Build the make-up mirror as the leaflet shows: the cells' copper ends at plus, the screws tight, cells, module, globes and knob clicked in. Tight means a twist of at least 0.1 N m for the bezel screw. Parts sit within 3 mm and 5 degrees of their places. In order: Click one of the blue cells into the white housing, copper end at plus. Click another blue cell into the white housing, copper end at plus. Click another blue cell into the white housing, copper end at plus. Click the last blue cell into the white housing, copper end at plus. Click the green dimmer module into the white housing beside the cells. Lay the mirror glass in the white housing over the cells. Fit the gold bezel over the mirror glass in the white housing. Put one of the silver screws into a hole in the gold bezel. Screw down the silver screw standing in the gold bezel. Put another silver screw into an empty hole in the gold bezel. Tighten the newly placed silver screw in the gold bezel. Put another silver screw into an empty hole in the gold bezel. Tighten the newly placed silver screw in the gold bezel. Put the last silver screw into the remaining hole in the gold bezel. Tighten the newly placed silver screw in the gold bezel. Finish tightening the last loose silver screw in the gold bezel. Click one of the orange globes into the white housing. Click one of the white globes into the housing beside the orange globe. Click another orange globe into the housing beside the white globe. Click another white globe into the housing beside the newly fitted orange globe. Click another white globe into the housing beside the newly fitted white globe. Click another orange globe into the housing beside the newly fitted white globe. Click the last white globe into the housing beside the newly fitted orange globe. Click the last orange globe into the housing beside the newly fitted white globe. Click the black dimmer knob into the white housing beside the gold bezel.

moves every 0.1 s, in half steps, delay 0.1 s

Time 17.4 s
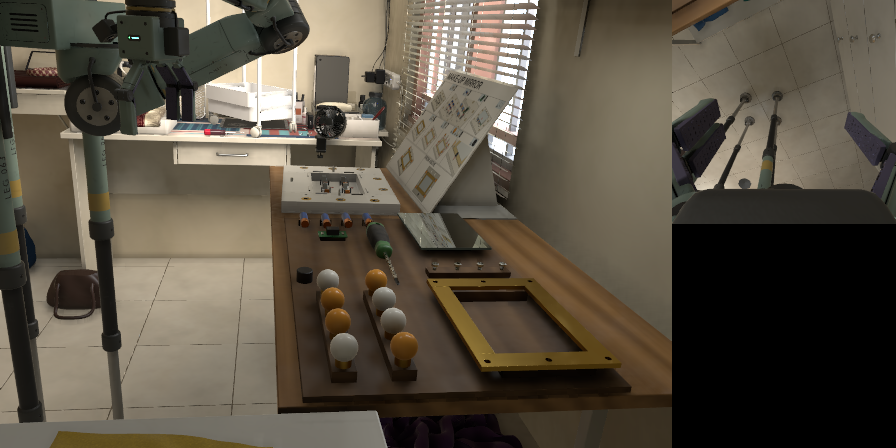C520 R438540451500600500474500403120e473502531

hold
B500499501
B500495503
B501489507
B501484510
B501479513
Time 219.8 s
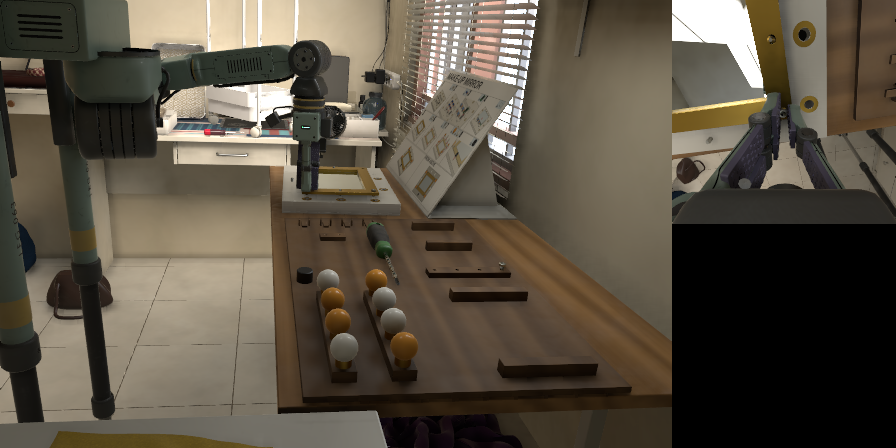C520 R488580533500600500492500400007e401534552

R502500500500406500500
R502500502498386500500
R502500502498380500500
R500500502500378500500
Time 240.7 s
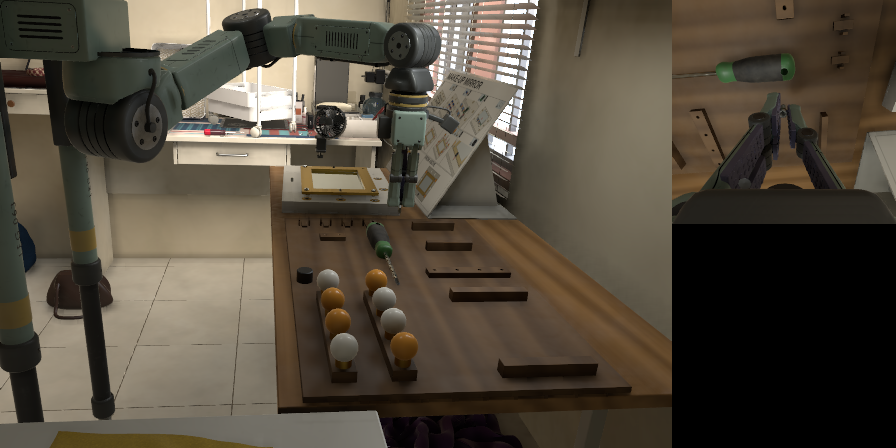C520 R530570486501600500491500600007e459511539

R484500584500424500500
R487500589500424500500
R491500588500426500500
R494500593500424500500
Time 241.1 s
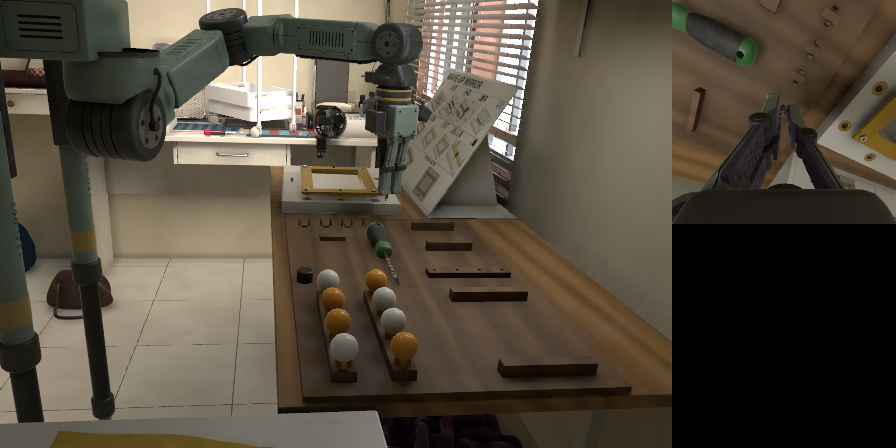C520 R526570504501600500440500580007e447511545

R494498593500424500500e464514516
R493500590500426500500e468524516
R493502590500426500500e469510510
R493500590502424500500e475496503
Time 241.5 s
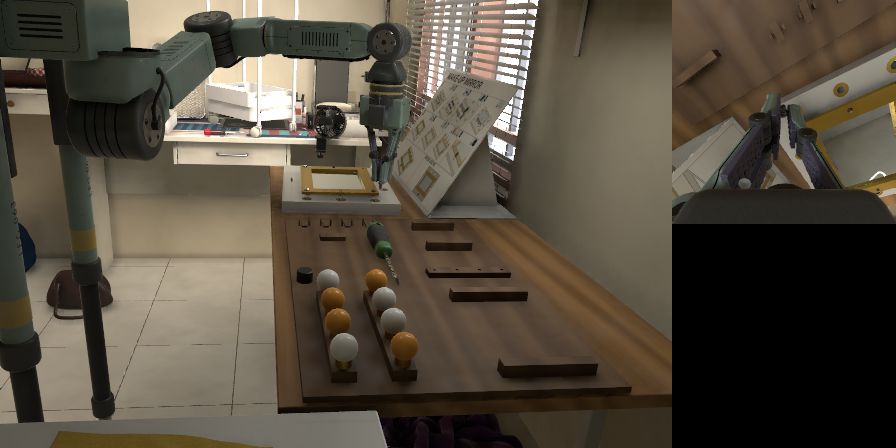C520 R525570524501600500406501534007e438513548

R493500590502424500500
R493500590500424500500
R493498588500426500500
R493498590500426500500
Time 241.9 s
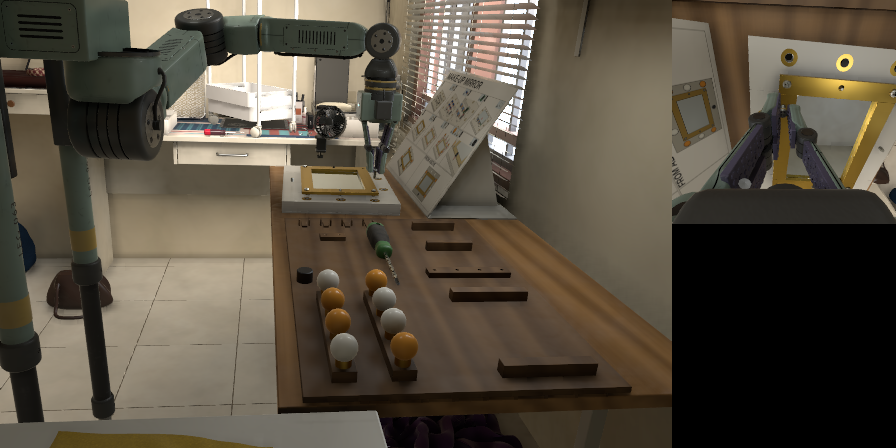C520 R523570544500600500403500477007e433512548

R493500590502426498500
R492500592502424498500
R493500590500426500500
R493500588500428500500
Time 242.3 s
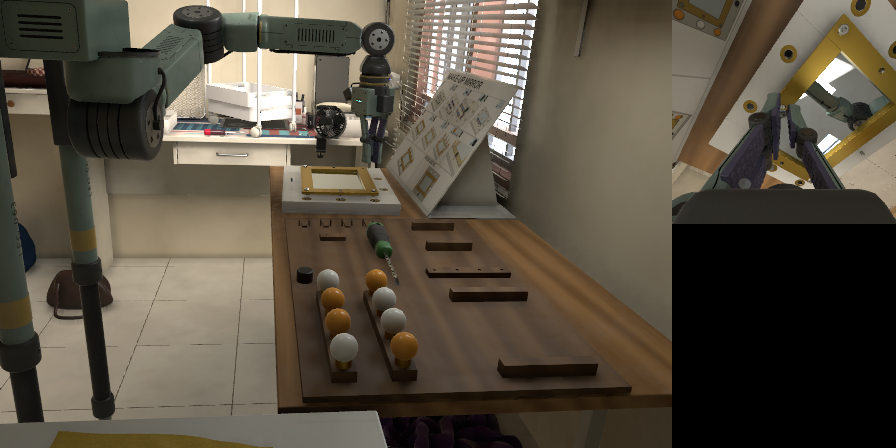C520 R521570564501600500430500428007e432511548

R493502586502426500500
R494504582502430500500
R494516562502448498500
R497526538502468498500
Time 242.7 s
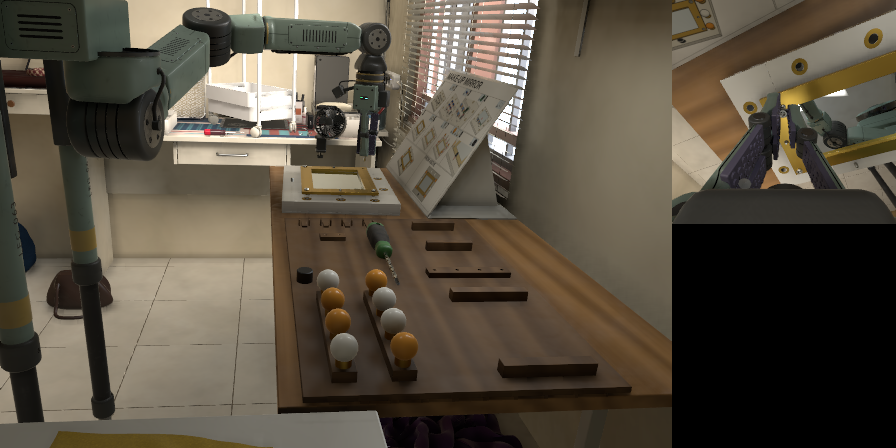C520 R520571582500600500476500403007e436512548

R499522518502484500500
hold
R500500500
hold
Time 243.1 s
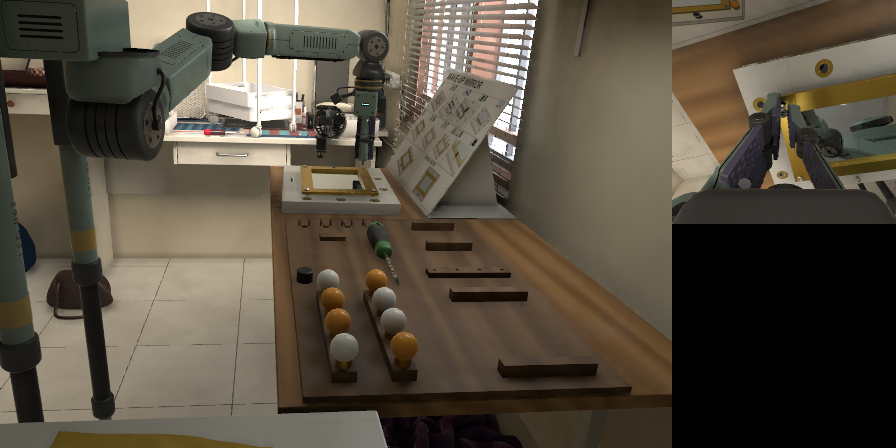C520 R520574585500600501486501401007e437514548

R500502500
R502508500498500500500
R502516500
R500520500
R500518500
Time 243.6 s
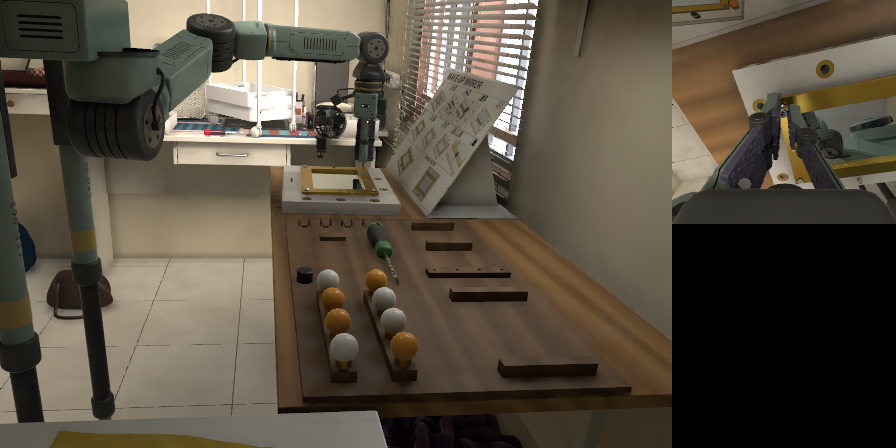C520 R520576586500600500486500401007e437515549

R500514500
R500512500
R500508500
hold
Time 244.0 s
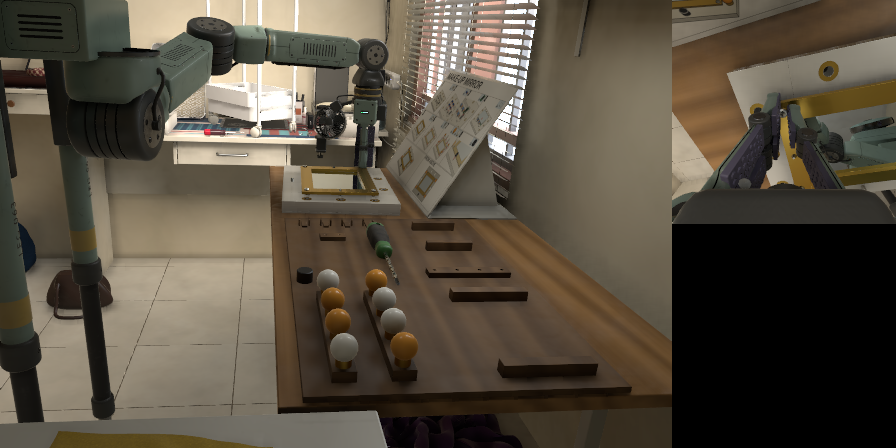C520 R520579586500600500486500401007e437516549

hold
R500504500500548500500
R500504502500596500500
R500504502500616500500
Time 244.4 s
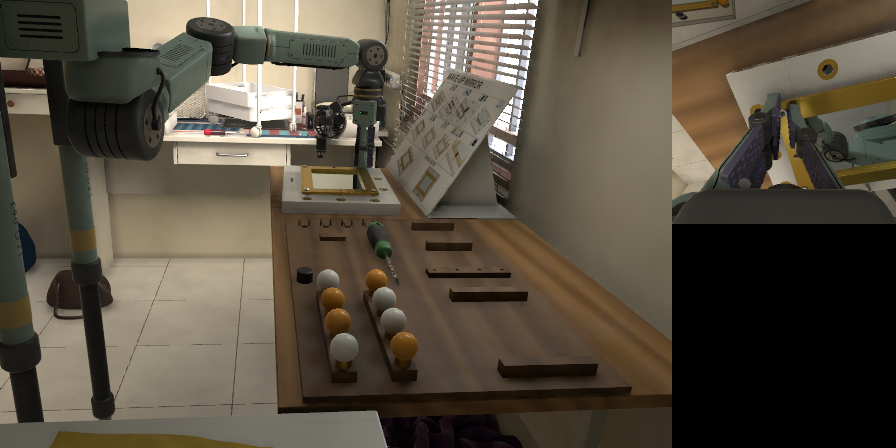C520 R520579586501600500474500404007e437516549

R500504502500616500500
R500504500502614500500
R502504500502616500500
R502504500500614500500
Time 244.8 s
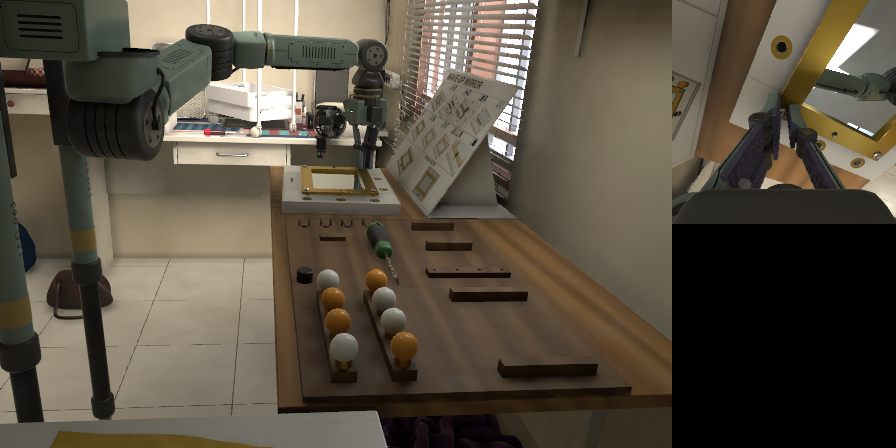C520 R519579586500600500410500457007e436519550

R502504500500618500500
R502504500500618500500
R502504500500616500500
R502504500500618500500
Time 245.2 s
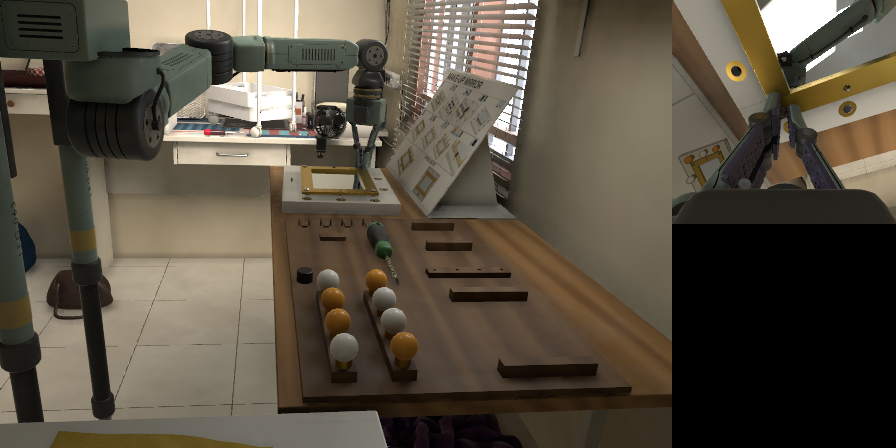C520 R519579586500600500408500539007e436522551

R502504500500616500500
R502504500500616500500
R502504498500614500500
R502504498500616500500
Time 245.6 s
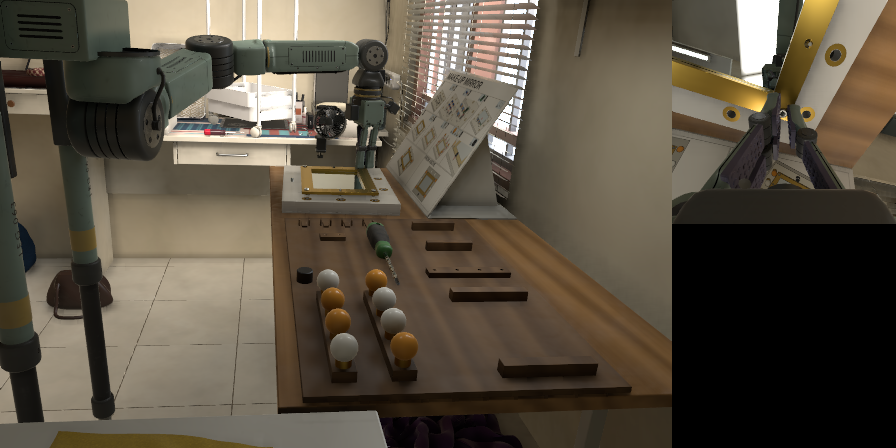C520 R520579586500600500470500595007e437524551

R502504498500616500500
R500504498500616500500
R500504498500618500500
R500504498500618500500
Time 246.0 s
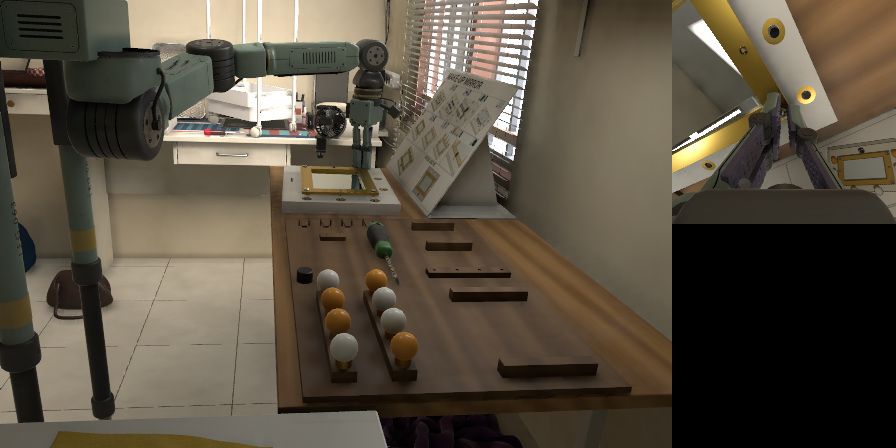C520 R520579586500600500552500585007e437526551

R500504498500616500500
R500504498500614500500
R500504498500616500500
R500504498500616500500
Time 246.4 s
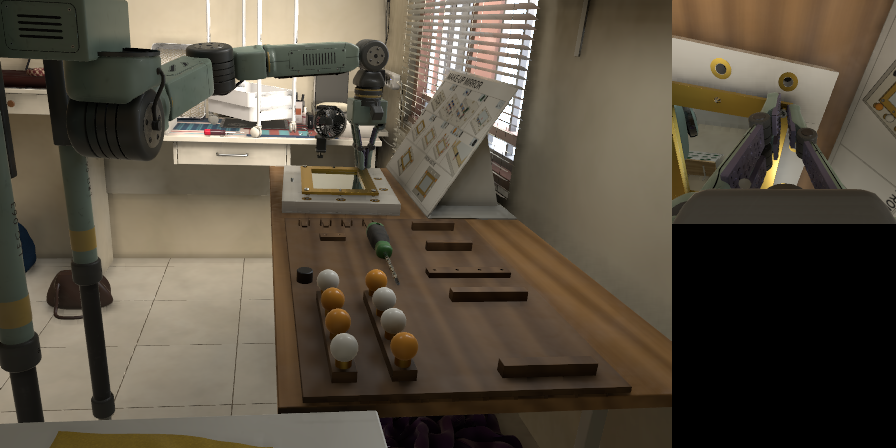C520 R520579586500600500599500516007e437527552

R500504500502614500500
R498504500502614500500
R498504500500610500500
R500504500500570500500
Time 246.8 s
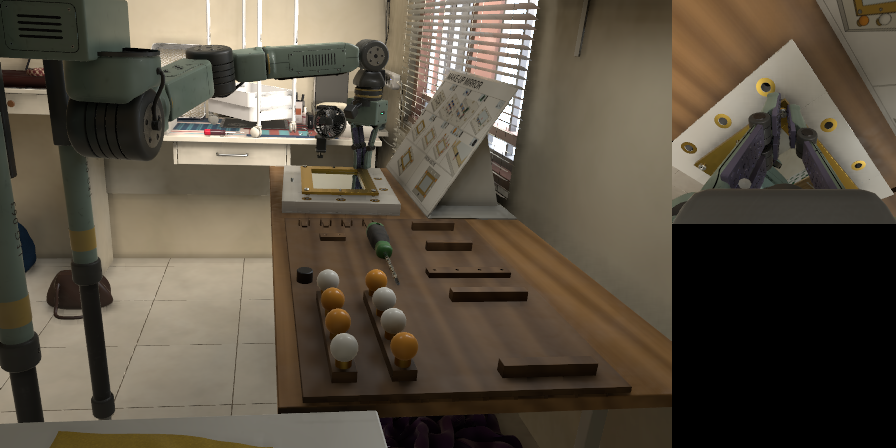C520 R520579586500600500577500436007e437528552

R500504500500524500500
hold
hold
R500502500500500500510
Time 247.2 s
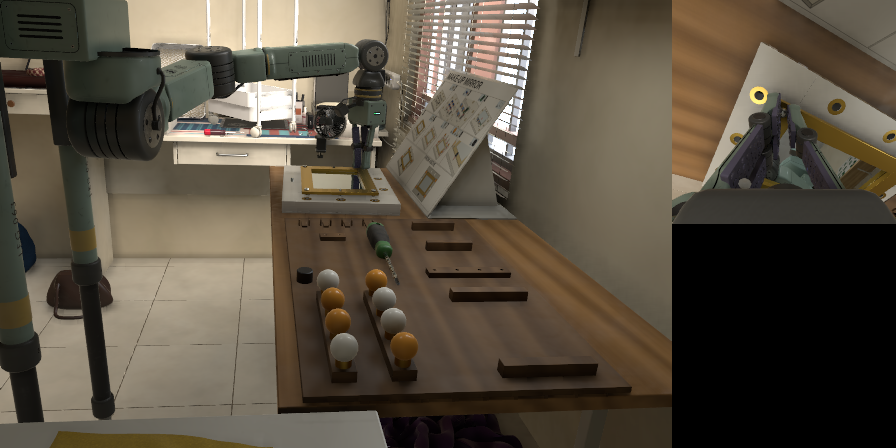C520 R520579586500600500553500415007e437528552

R500502500500492500506
R500502502500452500500
R499502504500406500500
R499500504500386500500
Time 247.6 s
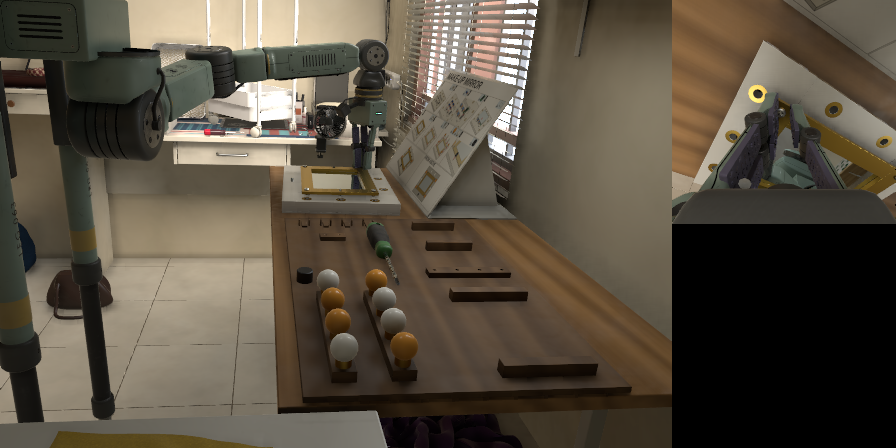C520 R520579585501600500565500424012e437528552

R499500504500382500500
R497500504498378500500
R497500504498378500500
R496500501500378502500
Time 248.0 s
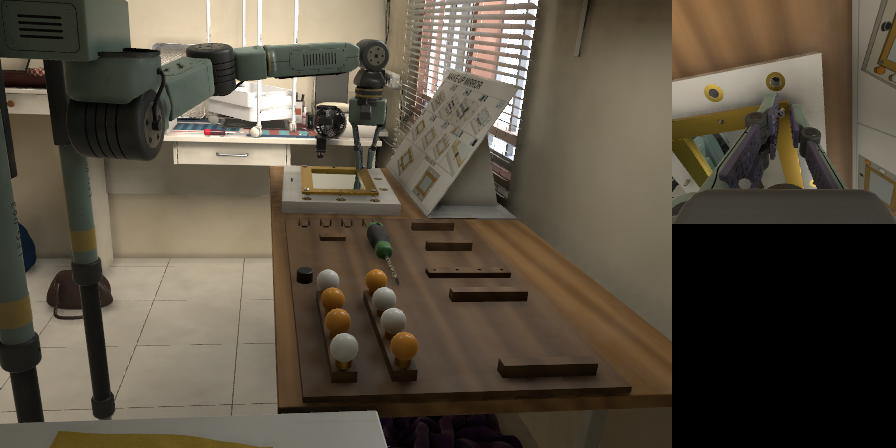C520 R521579586501600500600499500012e437527552

R496500501500382502500
R496500499500382500500e498500502
R498500500500380500500
R498500500498378500500
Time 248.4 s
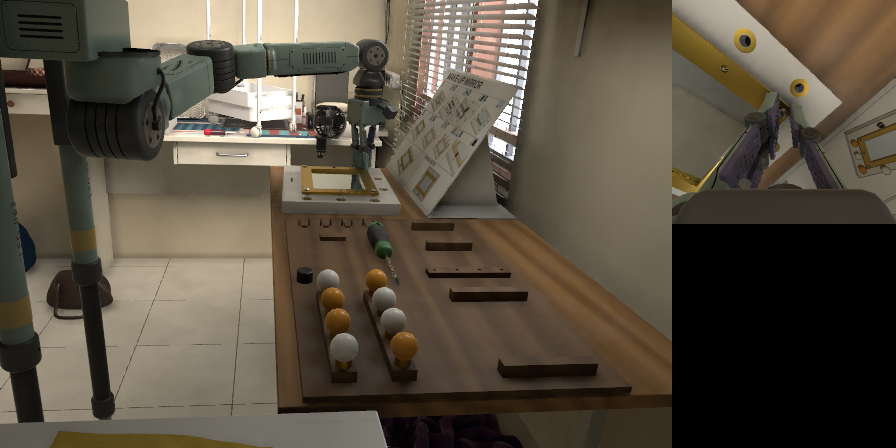C520 R520579586501600500563500578012e437526551

R498500498498382500500
R498500498500382500500
R498500498500382502500
R500500498498382500500
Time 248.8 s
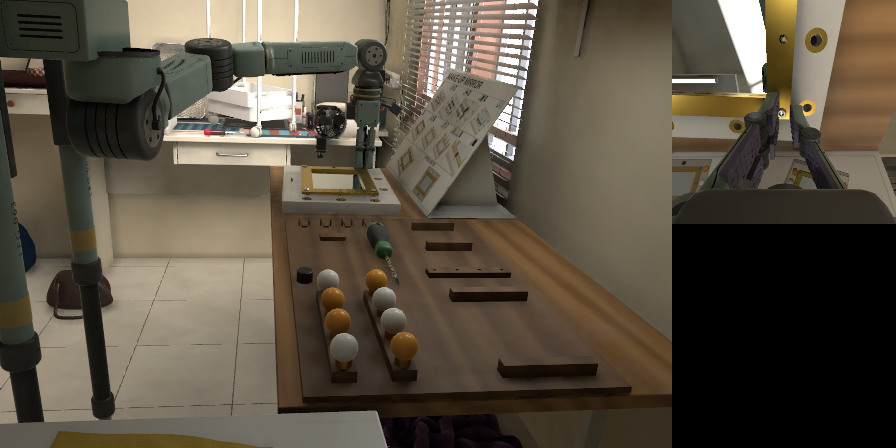C520 R519579587501600500478500598012e436525551

R500500498498382500500
R502500498500384500500
R502500498500382500500
R500500500500380500500
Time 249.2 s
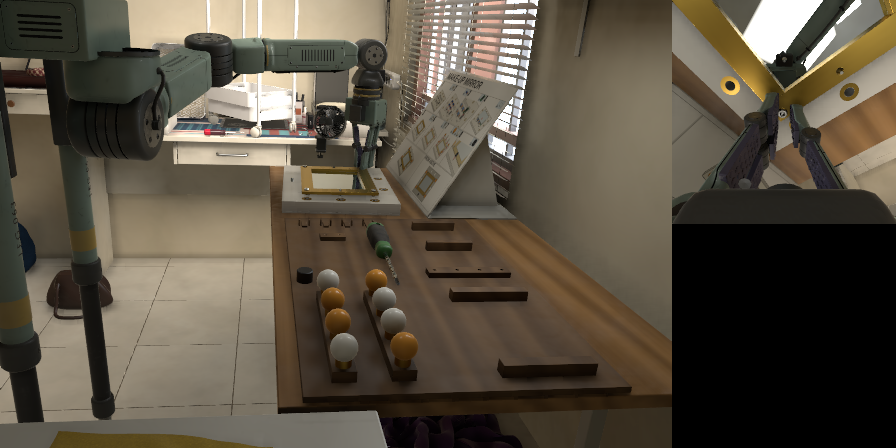C520 R520579586500600500411500546013e436522551

R498500500498380500500
R500500498498380500500
R500500500500382500500
R500500500500382500500
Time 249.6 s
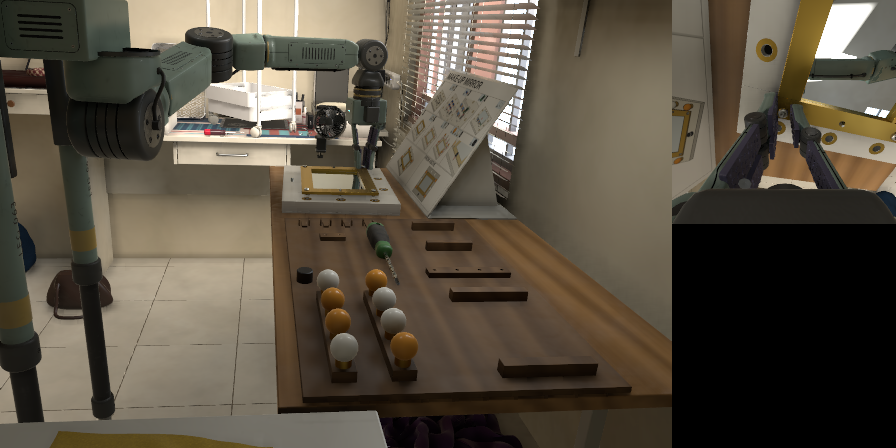C520 R520579586500600500409500459013e436520550

R500500498500382500500
R502500498500382500500
R502500500498392500487
R500500500498432500500
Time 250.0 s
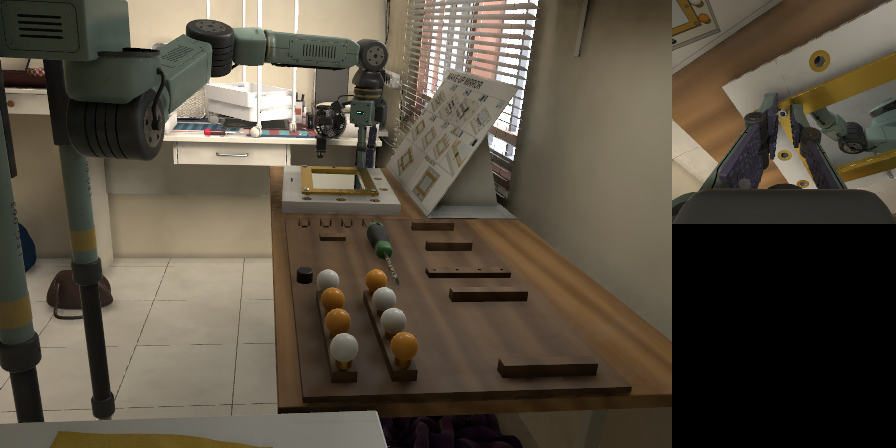C520 R520579586500600500474500403013e437517549

R500498500500476500500
R500498500500496500500
hold
hold
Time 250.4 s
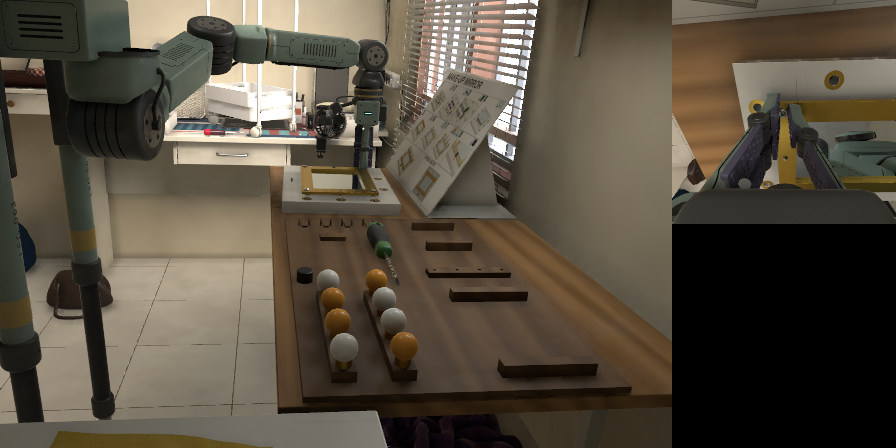C520 R520579586500600500504500400008e437516549

R500498500500508500500
R500498500500550500500
R500498500500594500500
R500498500500616498500
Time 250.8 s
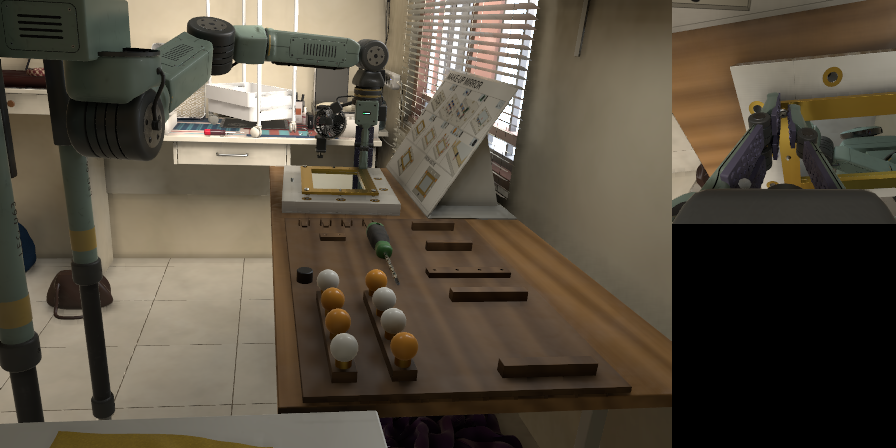C520 R520579586500600500489500401007e437516549

R500498500500618498500
R500498500502618500500
R500500500502616500500
R500500502500616500500
